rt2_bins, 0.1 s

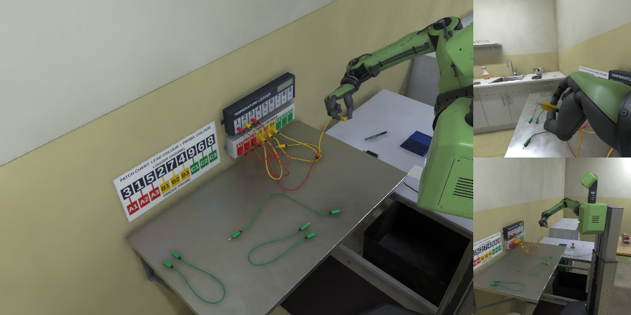R 383 -283 244, -26 70 -67, 70 62 37, 2, tips 18 34 106, 20 57 108, 6 45 63, -10 43 55. Base. Camera 213 813 1030, 35 -68 -65, -92 -39 -8

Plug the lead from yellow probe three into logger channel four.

0 128 128 137 128 128 128 255 128 128 128 128 128 128 128 128 128 128 128 128 128 128 128
